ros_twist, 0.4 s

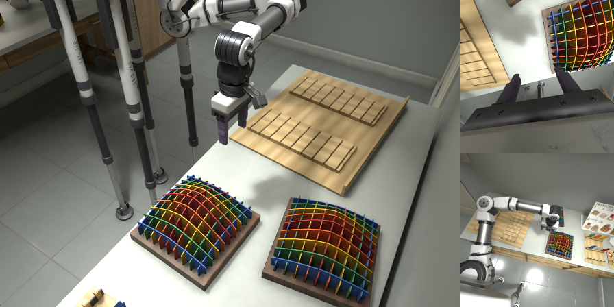R 618 -296 1051, 1 0 -100, -7 -100 0, 70. Base. Camera 965 -888 1631, -37 62 -69, 85 52 1

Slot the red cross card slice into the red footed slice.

twist: {linear: {x: 0.010, y: 0.073, z: 0.012}, angular: {x: 0.00, y: 0.00, z: 0.00}}
gripper: {position: 0.080}
cmd_vel: {linear: {x: 0.000, y: 0.000}, angular: {z: 0.000}}
